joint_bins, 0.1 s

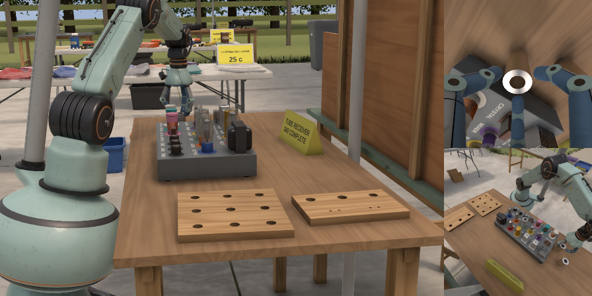R joints -44 35 69 -8 69 61, 426 404 93, -1 -1 -100, 96 -26 -1, 47, tips 0 -31 146, 27 16 146, -27 15 147. Torso joints 148. Base. Camera -421 -1279 459, 50 83 -26, 85 -52 -2

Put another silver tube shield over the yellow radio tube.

128 129 130 128 126 128 72 128 131 127 124 126 126 132 126 126 128 128 128 128
